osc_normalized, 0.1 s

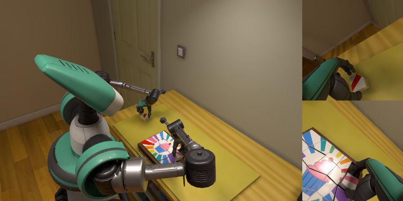R 435 -18 69, -27 -5 -96, 94 19 -28, 35, tips 15 22 124, 24 72 125, 7 73 125, -9 41 60, -21 40 54. L 432 395 52, 0 -1 -100, 37 -93 1, 52, tips 15 -13 124, 24 -80 125, 6 -80 125, -10 -41 66, -21 -39 59. Base. Camera -35 -703 947, 35 76 -55, 90 -43 -2

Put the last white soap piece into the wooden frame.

[0.000, -0.002, -0.006, 0.000, 0.000, 0.000, 0.58, 0.000, -0.019, 0.006, 0.001, 0.009, 0.003, 0.001, 0.009, 0.003, 0.000, 0.000, 0.000, 0.000, 0.000, 0.000, -0.001, 0.002, -0.013, 0.000, 0.000, 0.000, 0.14, 0.001, -0.011, 0.000, 0.000, -0.020, 0.000, 0.000, -0.022, 0.000, 0.000, 0.000, 0.000, 0.000, 0.000, 0.000, 0.000, 0.000, 0.000]
